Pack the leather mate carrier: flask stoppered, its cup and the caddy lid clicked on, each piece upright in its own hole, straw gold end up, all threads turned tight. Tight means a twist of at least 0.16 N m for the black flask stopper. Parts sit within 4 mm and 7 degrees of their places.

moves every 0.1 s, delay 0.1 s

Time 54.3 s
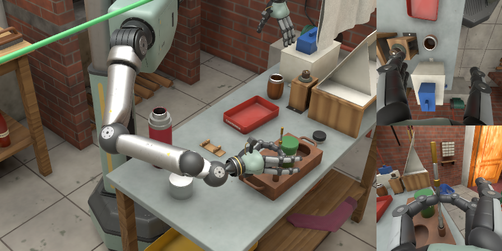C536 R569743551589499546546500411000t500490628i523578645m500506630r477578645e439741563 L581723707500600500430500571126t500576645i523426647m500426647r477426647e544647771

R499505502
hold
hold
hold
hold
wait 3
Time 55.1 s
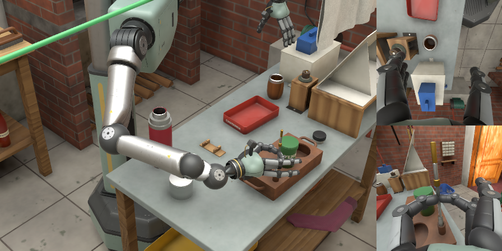C536 R568745552589499546546500411000t500490628i523578645m500506630r477578645e439742563 L581723707500600500430500571126t500576645i523426647m500426647r477426647e544647771

R499506502
R499514502
R499520502
R499522502
R499524501
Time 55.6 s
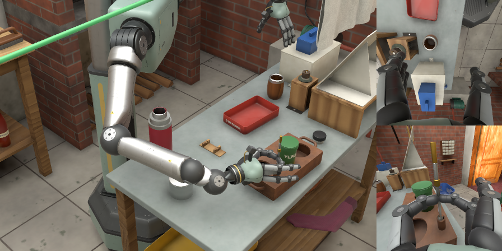C536 R568752552589499546546500411000t500490628i523578645m500506630r477578645e439743564 L581723707500600500430500571126t500576645i523426647m500426647r477426647e544647771

R499524502
R499518502
R499513501
R499506501
R499501502
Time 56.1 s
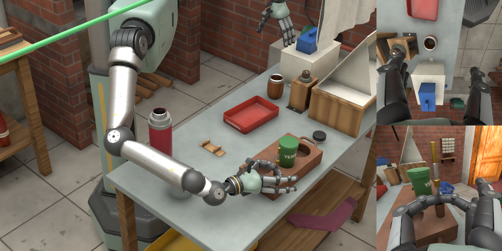C536 R568763552589499546546500411000t500490628i523578645m500506630r477578645e441746566 L581723707500600500430500571126t500576645i523426647m500426647r477426647e544647771

Rm500476480
hold
Rt500510494m500481486
Rt500504498m500493496
Rt500499500m500499500
Rm500501500
